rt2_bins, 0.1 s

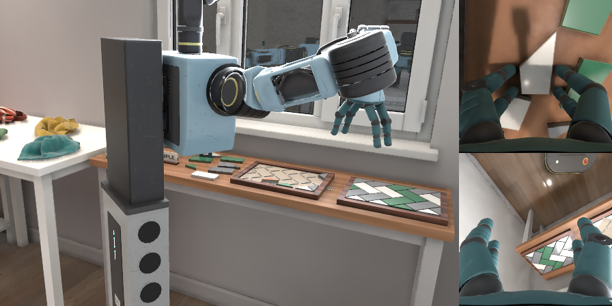R 353 -311 275, 0 0 -100, 0 100 0, 112, tips 19 -66 131, 19 66 131, -19 66 131, -19 -66 131. L 379 492 15, 0 0 -100, -58 -82 0, 53, tips 19 35 131, 19 -35 131, -19 -35 131, -19 35 131. Base. Camera -434 -961 506, 52 81 -28, 85 -53 3

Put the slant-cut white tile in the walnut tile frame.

0 128 128 128 128 128 128 0 128 128 128 128 128 128 128 128 128 128 128 128 128 128 128 128 128 128 152 128 123 128 128 132 128 128 132 128 128 123 128 128 128 128
